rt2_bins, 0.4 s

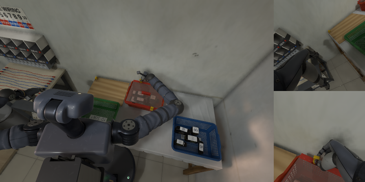R 652 -319 883, 16 37 -91, 97 -25 7, 2, tips 16 33 124, 16 57 125, 6 45 63, -10 43 56, -22 42 50. L 360 411 992, 0 0 -100, -98 20 0, 96, tips 15 12 123, 21 -106 124, 4 -106 125, -13 -107 122, -28 -104 102. Base. Camera -150 -250 1780, 60 -2 -80, -1 -100 2

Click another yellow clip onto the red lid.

0 128 125 127 160 120 129 255 128 128 128 128 128 128 128 128 128 128 128 128 128 128 128 128 128 128 128 128 128 0 128 128 128 128 128 128 128 128 128 128 128 128 128 128 128 128 128 128
